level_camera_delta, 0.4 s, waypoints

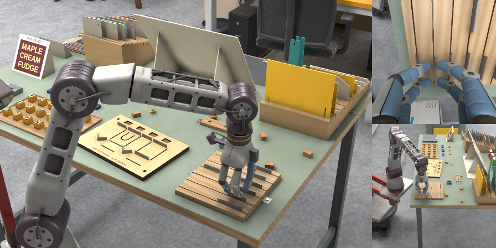R 108 864 1081, -1 100 1, 56 0 83, 10, tips 18 -13 146, 18 13 146, -18 13 146, -18 -13 146. Base. Camera 1758, -1 53 85, 100 3 0

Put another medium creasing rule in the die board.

R500521500498500499499t500501500i500500500m500499500r500501500 B500500500
